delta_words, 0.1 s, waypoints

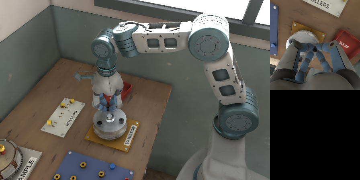R -64 669 618, 0 100 0, 67 0 74, 20, tips 0 -19 157, 19 0 157, 0 19 157, -19 0 157. Camera 764, 4 69 72, 100 -5 0

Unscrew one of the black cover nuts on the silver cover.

R down 8 tipaway 0 open 1t500499500i500500500m500500500r500500500
